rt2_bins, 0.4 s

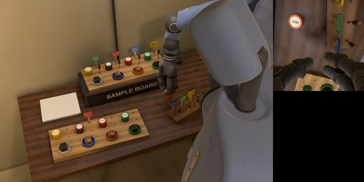R 368 -722 147, 8 11 -99, -73 68 2, 20, tips 0 -22 176, 15 21 178, -15 20 178. Base. Camera 110 559 1298, 23 -71 -66, -96 -27 -4

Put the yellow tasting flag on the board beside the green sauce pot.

0 64 90 125 127 126 138 222 128 128 128 128 128 128 128 128 128 128 128 128
